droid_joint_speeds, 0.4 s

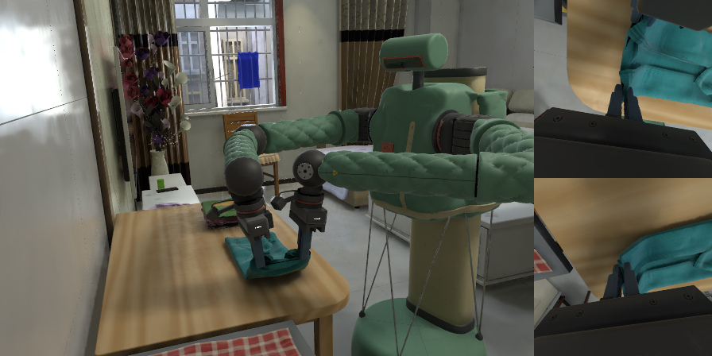R joints 91 2 -90 66 96 -92 -101, 854 214 74, -12 2 -99, -26 -97 1, 7. L joints 92 53 -92 112 86 -84 44, 749 243 74, 12 -5 -99, -25 -97 2, 6. Torso joints 491. Camera 1297 999 493, -50 -83 -24, -85 53 -5

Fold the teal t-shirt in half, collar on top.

[0.06, 0.25, 0.10, 0.31, 0.06, 0.09, 0.07, 0.94, 0.18, -0.17, -0.04, 0.06, -0.01, -0.23, 0.21, 0.94, -0.003]
